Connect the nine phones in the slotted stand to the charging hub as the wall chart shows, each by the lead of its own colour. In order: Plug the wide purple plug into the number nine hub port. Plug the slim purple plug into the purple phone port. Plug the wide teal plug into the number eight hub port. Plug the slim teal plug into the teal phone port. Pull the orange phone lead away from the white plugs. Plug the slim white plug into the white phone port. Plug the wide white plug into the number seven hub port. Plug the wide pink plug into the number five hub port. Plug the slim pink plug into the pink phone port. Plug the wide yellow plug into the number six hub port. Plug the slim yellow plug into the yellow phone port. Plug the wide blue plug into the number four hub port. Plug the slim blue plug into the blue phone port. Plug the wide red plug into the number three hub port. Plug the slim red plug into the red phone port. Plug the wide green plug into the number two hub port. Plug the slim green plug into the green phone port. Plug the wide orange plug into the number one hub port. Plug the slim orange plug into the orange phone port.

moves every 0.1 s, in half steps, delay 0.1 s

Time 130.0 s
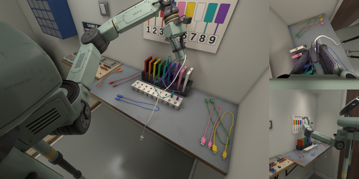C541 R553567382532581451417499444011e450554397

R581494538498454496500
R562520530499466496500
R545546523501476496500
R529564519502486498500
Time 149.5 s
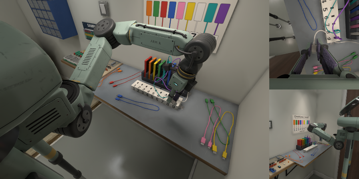C541 R536599347485598515571500571016e470544388

R499504522502418504500e489486495
R502516516503418508500e504506501
R503528510502418514500e517526508
R503536506499418520500
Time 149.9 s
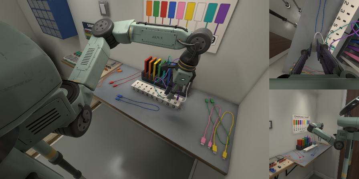C541 R535599352477597504516500599015e468544389

R502538504497418523500
R502536504493420523500e505520507
R504536503489422522500e493520511
R505536505488426518500e482520514
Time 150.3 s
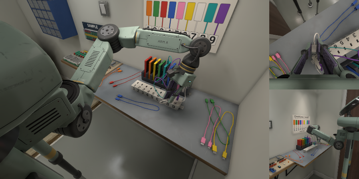C541 R536607353465592483456500590015e471549390

R507540507491440511500
R509542511495460505500
R512542513496478502500
R510532513498492500500
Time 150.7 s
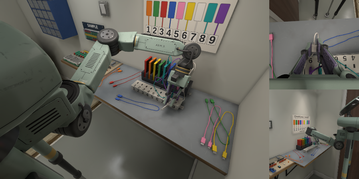C541 R538617355469587461421500561015e468556394

R510514513
R510498515
R512488515
R512484517
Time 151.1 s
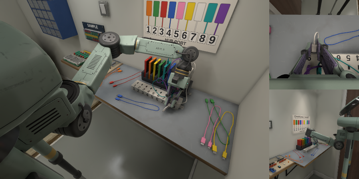C541 R539619357470586460420500560016e469558394

R512486517e507486493
R512488517e507492495
Re506496497
R504498503502500498490
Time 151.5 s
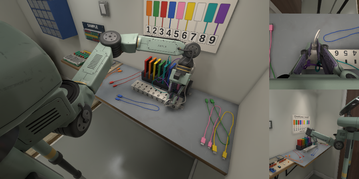C541 R542616360470586460420500560016e471557393

hold
hold
R502500502500500500500
hold
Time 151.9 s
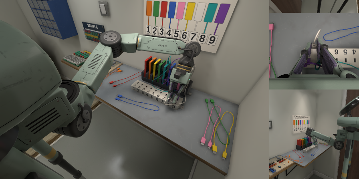C541 R542616361470587460420500560015e471556393

hold
R500482500500496500500
R500466500500488500500
R500460498498470500500e473500509
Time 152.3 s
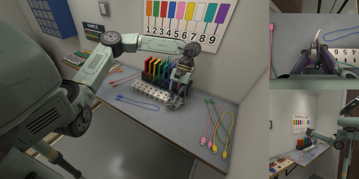C541 R542615361470586459419500559015e471556393

R502462498494454503500e460510515
R502462500490438503500e442520521
R501462504488428502500e425530526
R498466514488422500500e414532525
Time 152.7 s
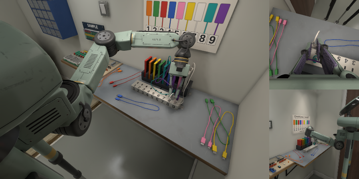C541 R543607361484585449405500530015e462557396

R497472527488422500500e403512514
R495480537488420498500
R493486541490422497500e396516503
R493490543489424495500
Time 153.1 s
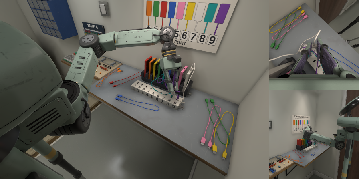C541 R542601366517580442404500473015e442560399

R493494539491430493500
R492506535493442495500
R495522527496456497500
R498544518498472496500e463502491
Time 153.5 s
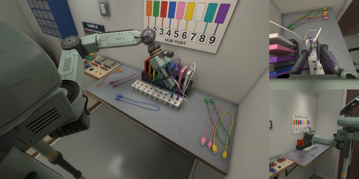C541 R541599374547575454429500429015e422561397

R499554508500484498500e479508497
R498548502e492512501
R498532500e498510502
R500516502e500508502
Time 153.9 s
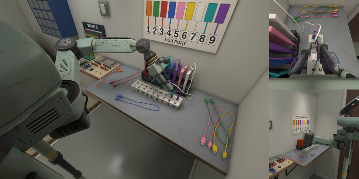C541 R540609376554574460440500420015e417563396

R500506500e500502500
Re500500500
hold
hold
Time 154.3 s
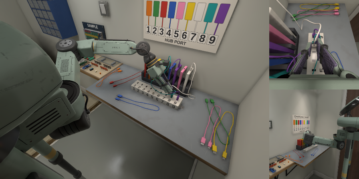C541 R540611376554574460440500420015e417563397

hold
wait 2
R498500502
R495502505
R491504507
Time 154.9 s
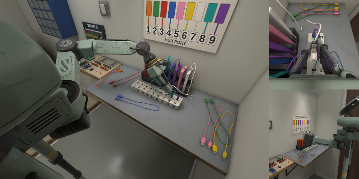C541 R540611377554574460440500420015e417564397

R491506505
R493506505
R495506505
R495506505
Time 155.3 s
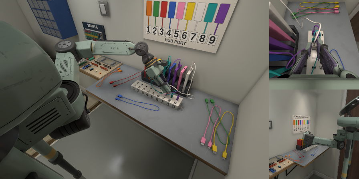C541 R538613378554574460440500420015e415565396

R496508502
R498508500
R500508500
R500510500
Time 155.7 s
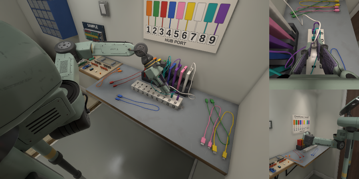C541 R537614378554574460440500420015e414566396

R500512500
R500512500
R500514500
R500518500e500500500
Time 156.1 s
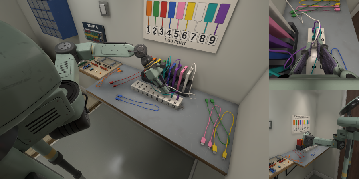C541 R537616378554574460440501420015e414567396

R500520500e500498500
R500522500
R500518500
R500514500500500502500
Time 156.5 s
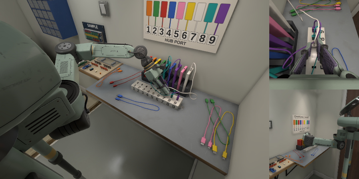C541 R537617379555573460440501420015e414567396

hold
hold
hold
hold
hold
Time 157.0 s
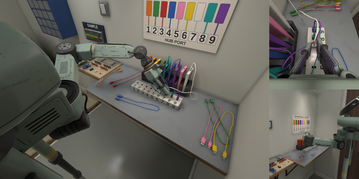C541 R537617379555573460441501420015e414568397

hold
hold
hold
hold
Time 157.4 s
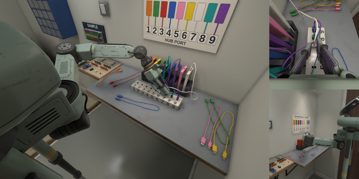C541 R537617379555573460441501420015e414568396

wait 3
R500508498
R500502498501500504510
R500500498500500502509
hold
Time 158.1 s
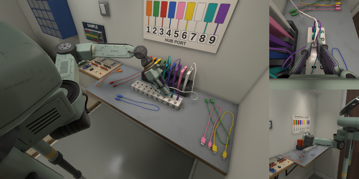C541 R537617379554574460441500419015e414567396

hold
hold
hold
R498498502
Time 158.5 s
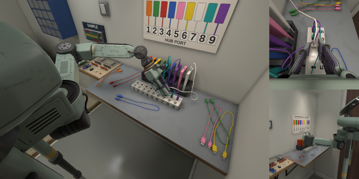C541 R537617378554574460441500420024e414567396

R485486512
R471474522502500502500
R463462527505500507500
R465454527508502513500
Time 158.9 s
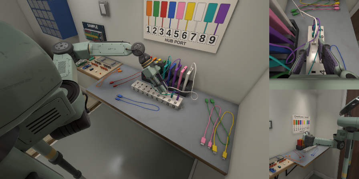C541 R533613381554575461441500419024e411566395

R472448520515504520500
R481446512519510524500e532448496
R494448499517528520500e551470508
R502458488512548515500
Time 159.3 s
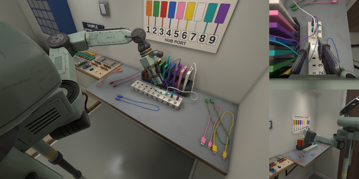C541 R528602385540585467436501423024e412556393

R511466476509566509500
R518468467509578505500
R521476461509582505500e601502515
R521484459508582503500e604496507
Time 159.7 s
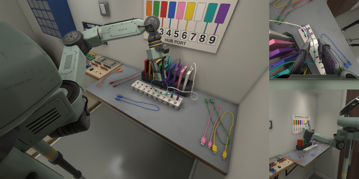C541 R530594380517590459407501463024e429556397

R523492459510582501500e599498502
R525500457510584501500e598496496
R526508454510582499500e589492489
R526514454508582497500e585496485
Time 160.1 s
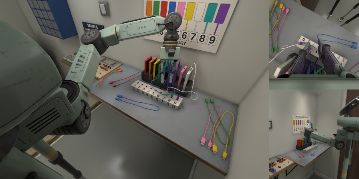C541 R535593371491593463403500523024e450555397

R526516454508582497500
R528518454507580495500
R528518452507582493500e572508481
R528518452507582491500e561494476
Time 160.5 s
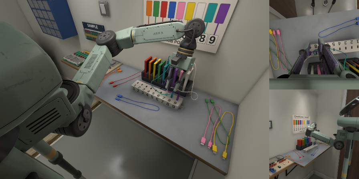C541 R541597361476595479434500575024e467556394

R528518454505582491500e555494475
R530518454503582492500e547482472
R530518454501582492500e543484472
R530516452501582490500e542500479
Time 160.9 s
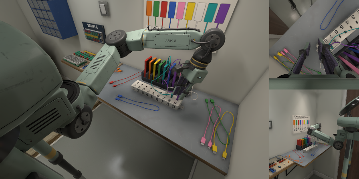C541 R547600351475597497489500599024e479554389

R530518452499582490500e540514483
R530518454497580490500e534516486
R532520452495584491500e532518486
R530518452495582493500e524496483
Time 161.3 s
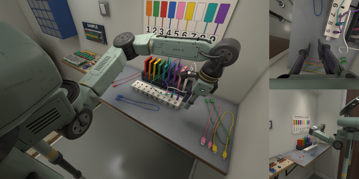C541 R554604341484598509548500588024e488556384

R530518452493582493500e522494483
R530516452493582493526e525510487
R532518452491582495500e527524489
R532518452492584497500e529530488
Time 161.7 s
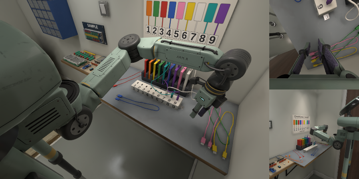C541 R560608330495599511590500544027e494557381

R530518452490584497500e530532486
R528518452490580499500e529532486
R525520459492576501500e527532487
R520524467492570501500e521530489
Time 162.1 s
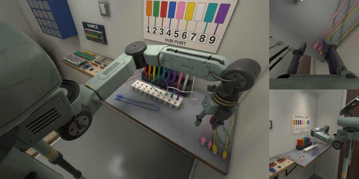C541 R567613319500600505598501478050e502565377

R513524478492558501500e513526494
R506524487494548501500
R503518494496534501500
R502514498498522500500
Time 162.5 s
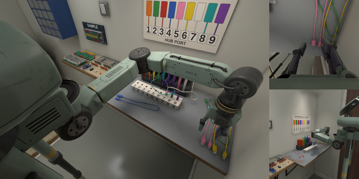C541 R569617316500600501584500446050e504569376

hold
R500502500500504500500
hold
hold
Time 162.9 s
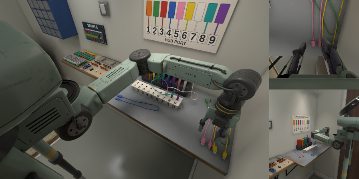C541 R569618315500600500580500440050e504571376

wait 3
R503516512500496500473
R509532525500494500500
R512542529500494500500
R511542523500494500500e493518509
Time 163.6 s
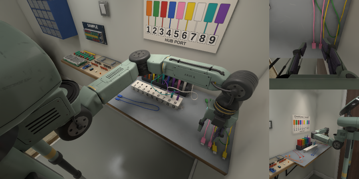C541 R570622318500600500581500442046e503573377

R501532506e497510504
R491520491
R485510478
R485504476
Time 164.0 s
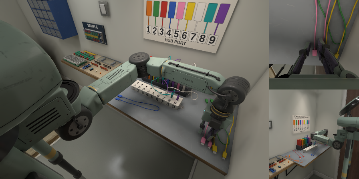C541 R571628320500600500583500444023e503576378

R490502481
R497502494
hold
R500500500500500500490
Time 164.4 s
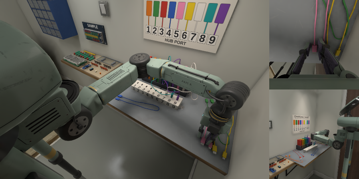C541 R569629316500600500583500444023e503577378

hold
hold
hold
hold
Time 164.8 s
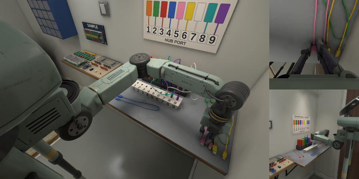C541 R569629316500600500583500444016e503577378

hold
hold
R500484500500494500500
R500466500502484500500
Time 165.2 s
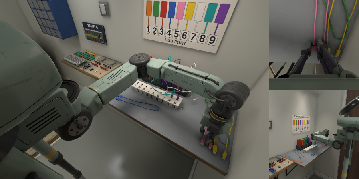C541 R569629316500600500583500444016e503577378

R498454502506464497500e498462496
R495454509510444497500e497454494
R481458523512430497500e488456502
R468462534514422498500e479458509
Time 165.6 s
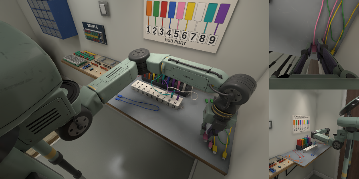C541 R568621317501600504595500467016e503570377

R461466541514418500500e473458511
R459468543512418502500e475460509
R457470546511418505500e473464509
R457468546511416507500e471464510
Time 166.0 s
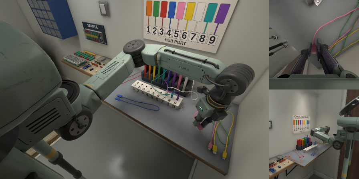C541 R560613325497599514597500526016e498561379

R457468544509418507500e467468512
R457468544507416505500e462470515
R457468544505416505500e456472518
R457468544503416508500e452472518
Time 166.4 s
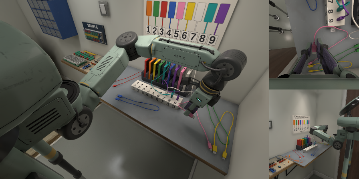C541 R551606335484598514564499577016e490554382

R457470542501418510500e452472516
R457472544502416512500e448474517
R465482539500420514500e455484514
R474498532498418516500e463492513
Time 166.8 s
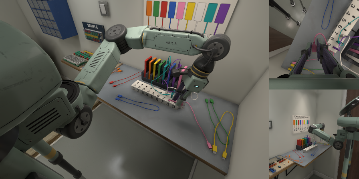C541 R542600344473596502507500600016e479548386

R487526524494416519500e476508515
R500550514492420519500e486524518
R507560509490426519500e486534520
R509556509488436516500e482534520
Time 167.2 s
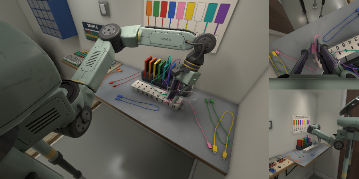C541 R538604349466592479448500585016e473549390

R510554513491452509500e484534518
R512554515495472505500e492530513
R512544515496486502500
R510526513
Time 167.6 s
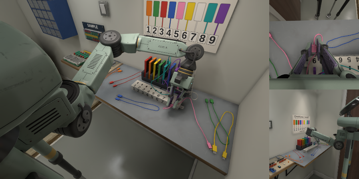C541 R541616352469587461421500561016e471557393

R510506513
R510492515
R512484515
R512482517
